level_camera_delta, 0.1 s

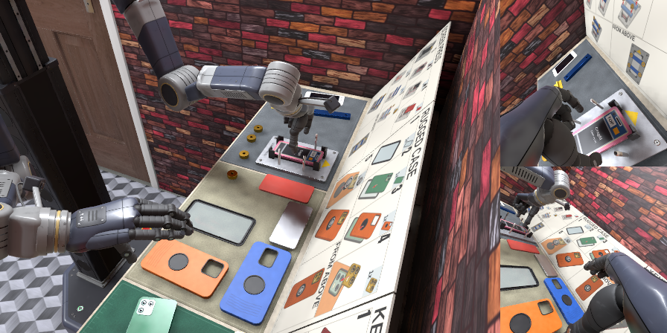R -169 492 391, 51 85 15, 81 -53 24, 96, tips 15 -12 123, 21 106 124, 4 106 125, -13 107 122, -28 104 102. L 107 567 750, 0 100 0, -43 0 -90, 46, tips 15 -5 122, 15 -88 123, 6 -44 74, -10 -41 66, -22 -40 59. Base. Camera 635, -2 66 75, 100 3 0

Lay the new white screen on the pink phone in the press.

R500500500 L500481500500500500501t500500500i500500500m500500500r500500500l501500501 B500500500
